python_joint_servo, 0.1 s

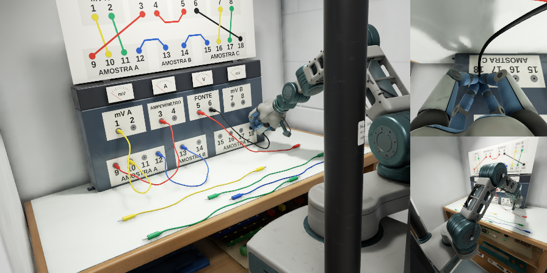R joints 103 -85 35 93 -14 -2 -55, 650 -276 89, 82 -1 -57, 41 70 58, 6, tips 0 -13 155, 13 0 156, 0 12 158, -9 0 159. Torso joints 582. Base. Camera -340 549 441, 83 -49 -28, -53 -84 -10
arm.servo_j([1.796, -1.492, 0.618, 1.619, -0.238, -0.040, -0.965])
arm.gripper.move(0.006)
arm.move_thumb(0.000, -0.013, 0.155)
arm.move_index(0.013, 0.000, 0.156)
arm.move_middle(0.000, 0.012, 0.158)
arm.move_ring(-0.009, 0.000, 0.159)
torso.move(0.582)
base.move(0.000, 0.000, 0.000)

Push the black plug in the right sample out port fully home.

arm.servo_j([1.798, -1.493, 0.616, 1.622, -0.238, -0.036, -0.966])
arm.gripper.move(0.020)
arm.move_thumb(0.000, -0.020, 0.158)
arm.move_index(0.020, 0.000, 0.158)
arm.move_middle(0.000, 0.019, 0.157)
arm.move_ring(-0.019, 0.000, 0.158)
base.move(0.000, 0.000, -0.001)
